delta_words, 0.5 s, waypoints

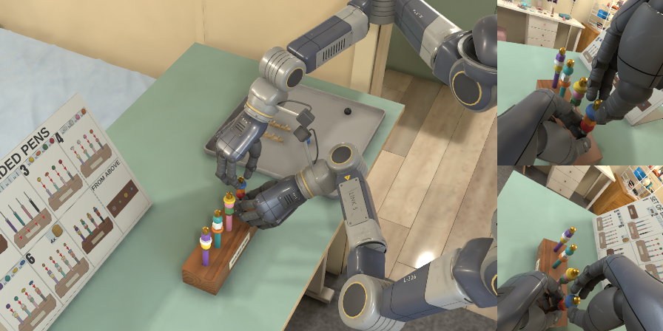R -16 954 943, 1 100 1, -79 1 -62, 16, tips 15 31 124, 24 62 126, 7 62 125, -10 40 66, -21 39 59. L -17 1025 943, -69 58 44, 53 0 84, 5, tips 14 -37 124, 21 -55 125, 4 -58 125, -12 -52 122, -28 -53 108. Base. Camera 1111, 0 70 72, 100 0 0

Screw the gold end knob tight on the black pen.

R left 1 ccw 48 close 11t500505500i500493500m500495500r500500500l500500500 L right 0 tipaway 0 close 5t501483494i499510496m501508497r500500500l499500500 B500500500
